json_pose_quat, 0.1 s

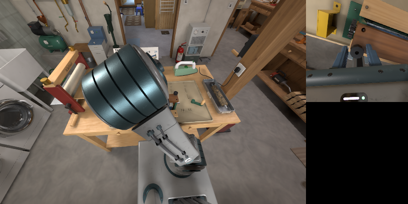R 399 207 211, 0 0 -100, 40 -92 0, 41. Base. Camera -4 145 741, 59 -4 -81, -7 -100 0
{"arm": {"position": [0.399, 0.207, 0.211], "rotation": [0.000, -0.979, -0.206, -0.002], "gripper": 0.041}, "base": [0.000, 0.000, 0.000]}

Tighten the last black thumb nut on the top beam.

{"arm": {"position": [0.400, 0.207, 0.210], "rotation": [0.002, -0.940, -0.340, 0.002], "gripper": 0.042}}
